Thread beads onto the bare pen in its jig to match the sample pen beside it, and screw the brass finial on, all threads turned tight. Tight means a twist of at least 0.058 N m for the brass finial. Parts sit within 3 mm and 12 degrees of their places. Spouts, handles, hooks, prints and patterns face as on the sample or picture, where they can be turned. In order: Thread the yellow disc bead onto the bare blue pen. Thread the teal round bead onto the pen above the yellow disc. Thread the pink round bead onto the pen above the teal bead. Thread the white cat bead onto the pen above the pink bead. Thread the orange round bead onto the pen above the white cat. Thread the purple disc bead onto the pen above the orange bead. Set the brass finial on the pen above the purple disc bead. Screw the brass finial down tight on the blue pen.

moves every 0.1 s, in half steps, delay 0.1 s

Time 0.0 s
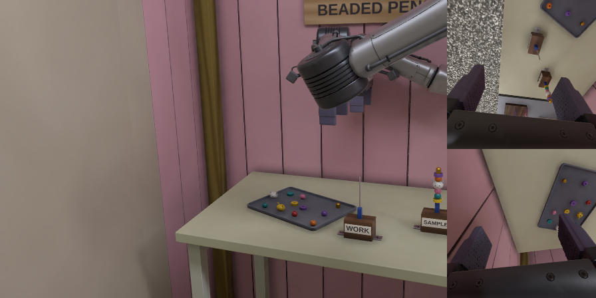C517 R598598664500600500455500411094e669580635 L561584579500600500545500589094e545543498

hold
B503500501
B512500504
B524500509
B537500513
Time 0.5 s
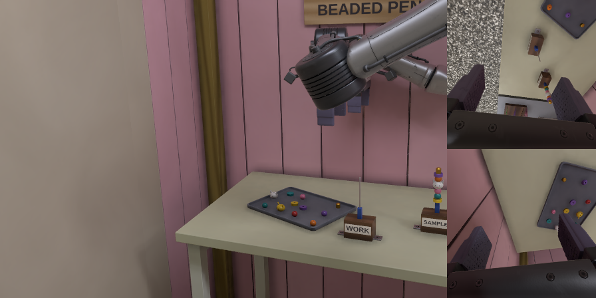C517 R593599665500600500456500410094e664580637 L557585579500600500544500590094e542543499

B547500516
B555499519
B560498521
B565497523
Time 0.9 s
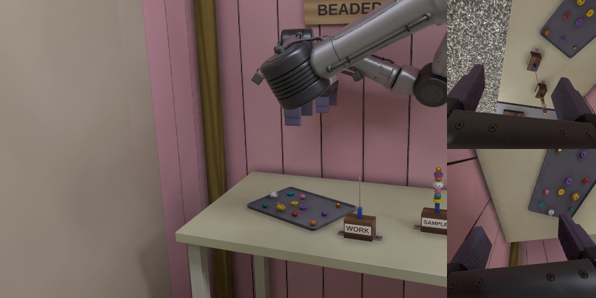C517 R565599672500600500461500408094e638580647 L534584584500600500539500592094e523543503

B566496523
B565494523
B560494521
B555494520
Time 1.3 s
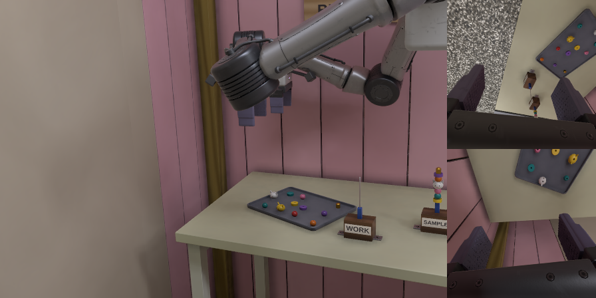C517 R531598679500600500467500406094e606580659 L506584590500600500533500595094e502543508

B547494517
B537494514
B526496509
B514498505
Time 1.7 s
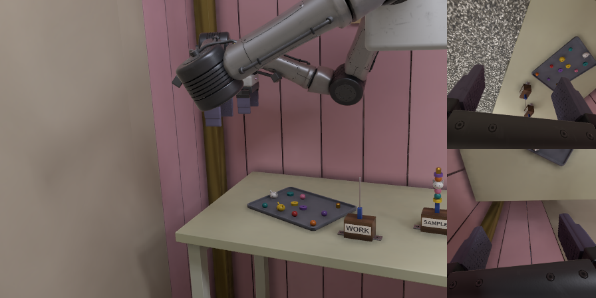C517 R511598684500600500471500404094e586580666 L490584593500600500529500596094e488543511

hold
hold
hold
hold
